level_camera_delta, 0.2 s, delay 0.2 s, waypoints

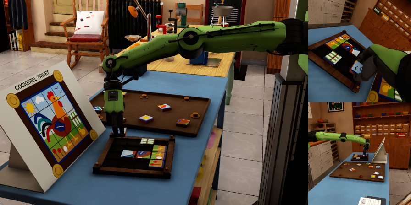R -114 539 1099, 6 100 0, 2 0 -100, 40, tips 15 17 125, 24 73 126, 6 72 125, -10 43 56. Base. Camera 605, 0 37 93, 100 -1 0

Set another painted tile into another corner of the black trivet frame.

R501511504500500501486t501512498i499493499m501495498r500500500 B500500500
